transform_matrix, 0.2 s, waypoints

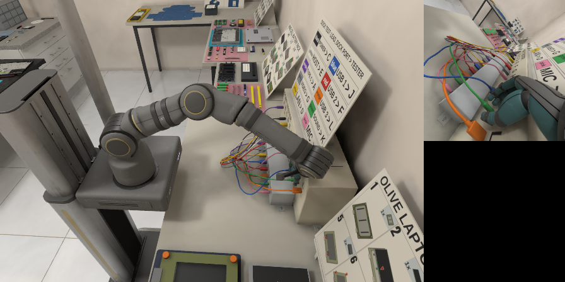R 572 -1 140, 6 0 -100, 0 100 0, 22, tips 13 22 105, 19 57 106, 5 57 106. Base. Camera 388 -532 776, -9 74 -67, 100 8 -5
matrix: -0.998 0.003 0.057 0.572 0.003 1.000 0.003 -0.001 -0.057 0.003 -0.998 0.140; gripper: 0.022; thumb: 0.013 0.022 0.105; index: 0.019 0.057 0.106; middle: 0.005 0.057 0.106
base: 0.000 0.000 0.000

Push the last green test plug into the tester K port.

matrix: -0.998 0.002 0.057 0.552 0.003 1.000 0.002 0.001 -0.057 0.002 -0.998 0.179; gripper: 0.035; thumb: 0.013 0.016 0.105; index: 0.020 0.063 0.106; middle: 0.005 0.064 0.106
